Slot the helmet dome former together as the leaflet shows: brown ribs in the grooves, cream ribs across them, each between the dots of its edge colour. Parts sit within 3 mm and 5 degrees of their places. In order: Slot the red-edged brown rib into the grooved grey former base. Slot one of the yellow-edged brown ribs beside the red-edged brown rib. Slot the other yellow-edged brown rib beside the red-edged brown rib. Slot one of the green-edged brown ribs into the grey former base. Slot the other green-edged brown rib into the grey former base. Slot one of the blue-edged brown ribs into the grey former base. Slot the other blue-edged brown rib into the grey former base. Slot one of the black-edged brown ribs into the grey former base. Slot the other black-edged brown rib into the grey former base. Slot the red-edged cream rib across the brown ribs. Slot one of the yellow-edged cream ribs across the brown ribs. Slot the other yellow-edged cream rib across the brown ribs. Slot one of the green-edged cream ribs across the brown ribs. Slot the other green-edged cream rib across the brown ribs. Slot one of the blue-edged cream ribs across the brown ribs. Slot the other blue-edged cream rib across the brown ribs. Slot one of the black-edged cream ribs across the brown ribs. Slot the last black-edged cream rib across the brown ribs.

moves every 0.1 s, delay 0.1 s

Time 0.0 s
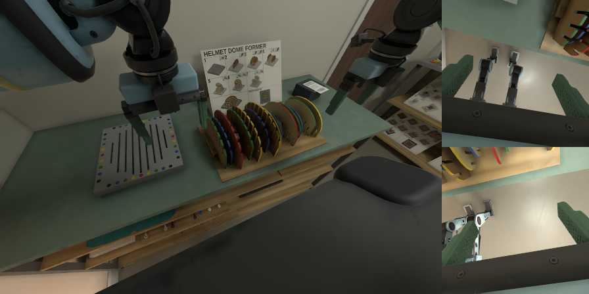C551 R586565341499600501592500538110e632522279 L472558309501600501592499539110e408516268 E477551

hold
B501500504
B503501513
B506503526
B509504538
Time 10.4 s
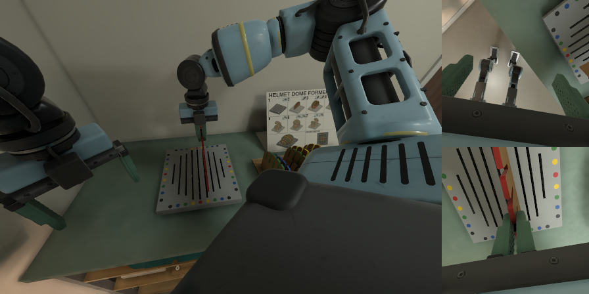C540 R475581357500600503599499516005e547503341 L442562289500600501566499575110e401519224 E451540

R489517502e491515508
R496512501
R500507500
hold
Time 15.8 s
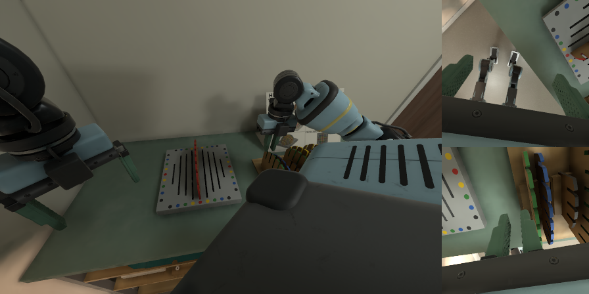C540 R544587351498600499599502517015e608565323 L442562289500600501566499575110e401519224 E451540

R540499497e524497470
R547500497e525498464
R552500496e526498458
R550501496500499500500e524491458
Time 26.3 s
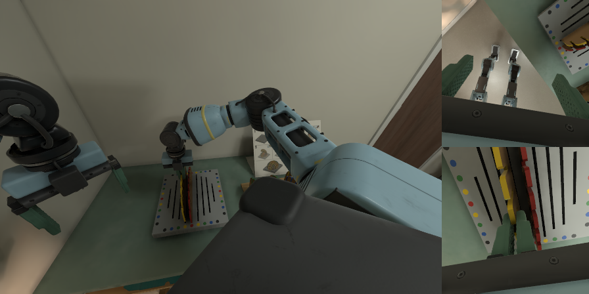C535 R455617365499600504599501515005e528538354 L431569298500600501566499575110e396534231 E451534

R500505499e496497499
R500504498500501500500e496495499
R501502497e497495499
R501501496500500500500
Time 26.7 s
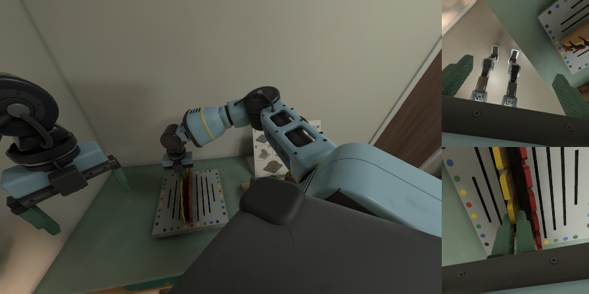C535 R455619364499600504599501514005e527536354 L431568298500600501566499575110e396534231 E451534

R500501497499500500500
R500504499498500499500
R500505501
R500505501497500500500
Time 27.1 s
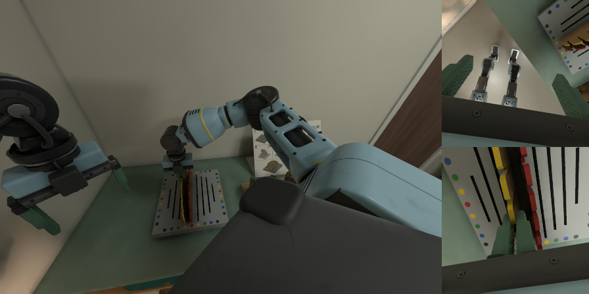C535 R455620364499600503599500515005e526537353 L431569298500600501566499575110e396534231 E451534

R500505501
R500504501498500500500
R500505501
R500505501
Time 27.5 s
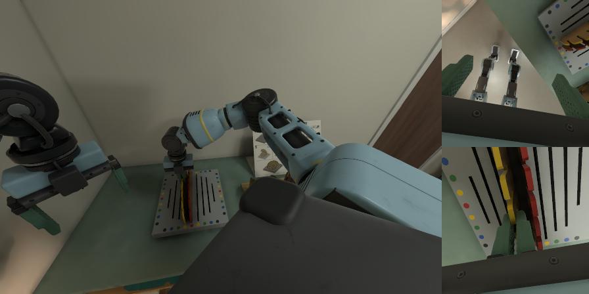C535 R455623365499600500599501515005e526539354 L431568298500600501566499575110e396534231 E451534

R500504500
R499502500
hold
R500500500
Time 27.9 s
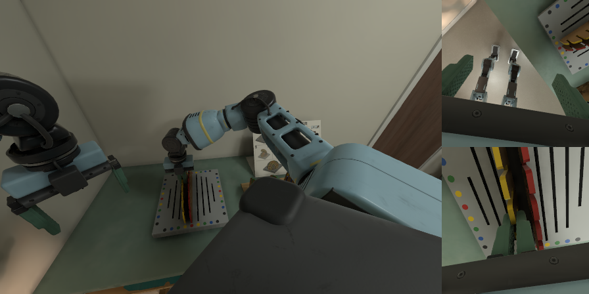C535 R455623365500600500599500515005e525539354 L431568298500600501566499575110e396534231 E451534

hold
R500500500501500500510
R500501500501500500507
R500501500500500500505
R500497500
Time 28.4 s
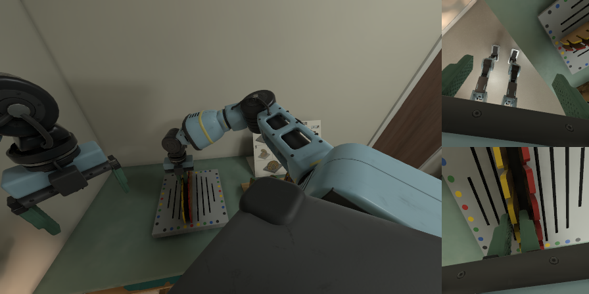C535 R455624365500600500599500515016e525539354 L431568298500600501566499575110e396534231 E451534

R500491501
R502482500
R504473500
R510464500
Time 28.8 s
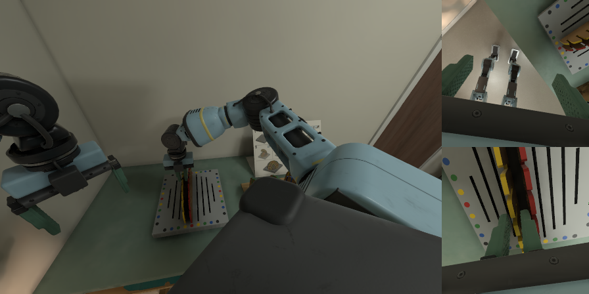C535 R456617365499600500599501515016e527536353 L431568298500600501566499575110e396534231 E451534

R518458500
R525456499e532483500
R531455499e537485499
R534456499e540486497
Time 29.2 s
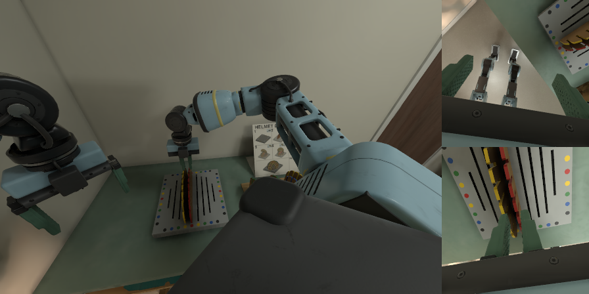C535 R466598365499600500599501515016e541528353 L431568298500600501566499575110e396534231 E451534

R536457499e539490496
R537458498
R537459499
R537459499500500499500
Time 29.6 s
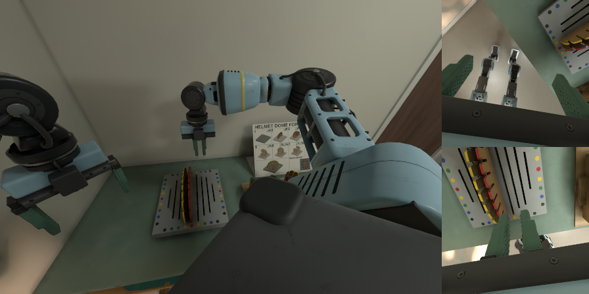C535 R481580364499600501599501515016e558524351 L431568298500600501566499575110e396534231 E451534

R537460499
R537464499
R538469499
R541474499
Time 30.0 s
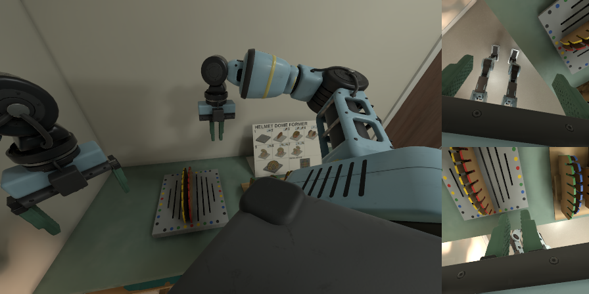C535 R500563363499600501599501515016e571524347 L431568298500600501566499575110e396534231 E451534

R546477499
R548483498
R549490498
R540495499
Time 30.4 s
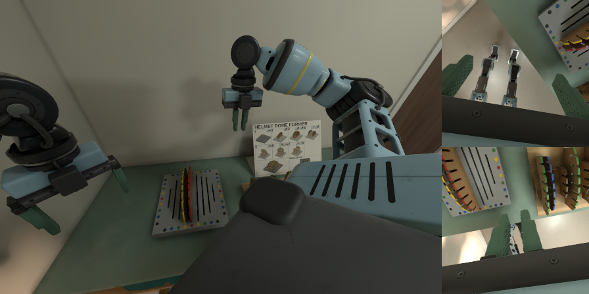C535 R517557362499600501599501515016e585533343 L431568298500600501566499575110e396534231 E451534

R525499500e514511492
R514500500e510502493
R511501500e508499493
R512501500e509500493
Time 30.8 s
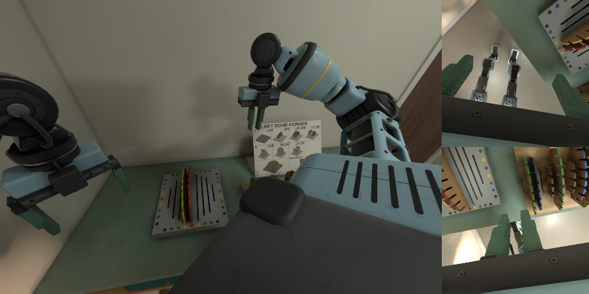C535 R526557362499600501599500515016e591536339 L431568297500600501566499575110e397534231 E451534

R512501500e509500493
R511501500e508501494
R511501500e509500493
R511501499e508499493
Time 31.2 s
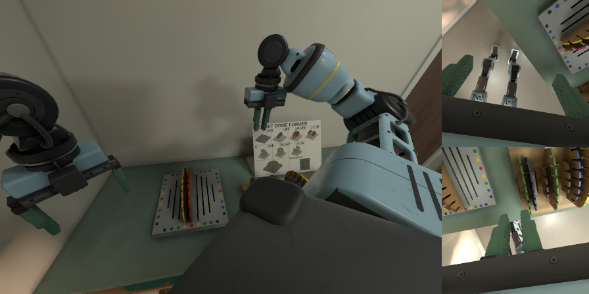C535 R530557362500600501599500515016e594537337 L431569298500600501566499575110e396534231 E451534

R512502499e510498491
R514504499e512498489
R514504500
R514505500
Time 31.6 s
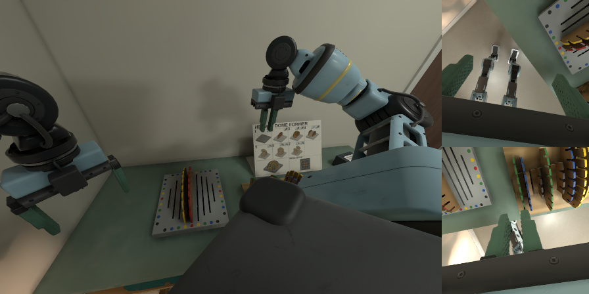C535 R535558362499600501599500516016e600535332 L431568297500600501566499575110e396534231 E451534

R514505499e514481480
R514505499e513480479
R514504499500501500500e511483481
R520509499e514485476
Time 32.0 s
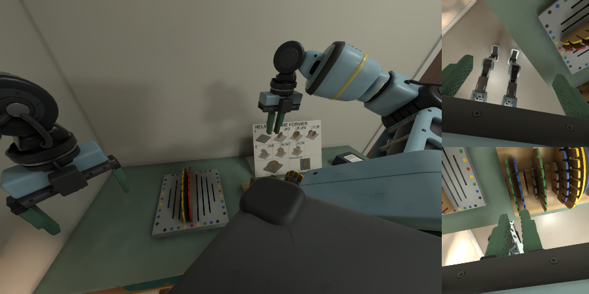C535 R542561361500600501599500515016e605528323 L431568298500600501566499575110e396534231 E451534

R532518499
R540527498
R542531498
R540535498
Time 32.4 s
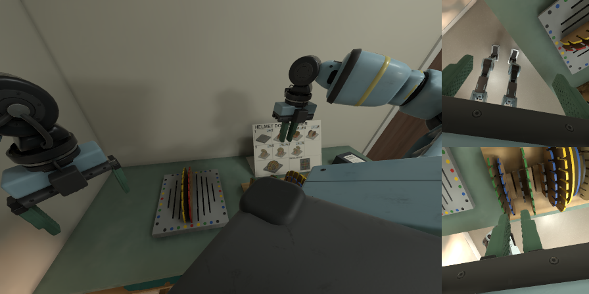C535 R559573361500600501599500515016e613523308 L431568298500600501566499575110e396534232 E451534

R539538498
R539539498
R539539498
R539539498
